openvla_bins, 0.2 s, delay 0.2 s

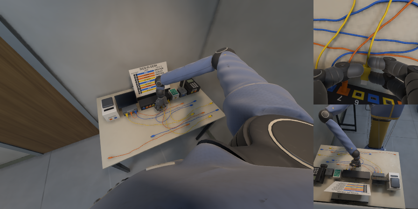R 57 37 1104, 10 56 82, -85 47 -22, 7, tips 0 -15 158, 15 12 160, -15 16 161. Base. Camera 938, 0 -61 -79

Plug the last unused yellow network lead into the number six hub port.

125 123 133 128 128 128 0 128 128 128 128 128 128 128 128 128 128 128 128
